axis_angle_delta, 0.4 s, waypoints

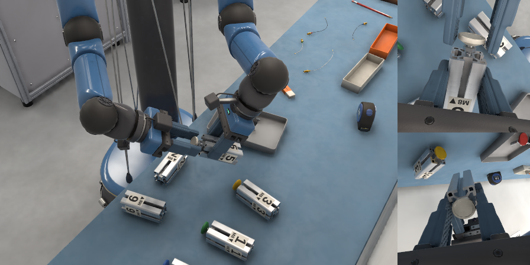R 610 44 157, -1 85 -52, -99 5 9, 35. L 610 91 136, 0 -50 -87, -100 0 0, 40. Camera 1245 -43 870, -68 11 -73, 16 99 0

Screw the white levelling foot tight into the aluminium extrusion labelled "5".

right position: -0.1 0.0 0.0; rotation: 0.01 -0.86 0.51 55.1
left position: 0.0 0.0 0.1; gripper: 0.0
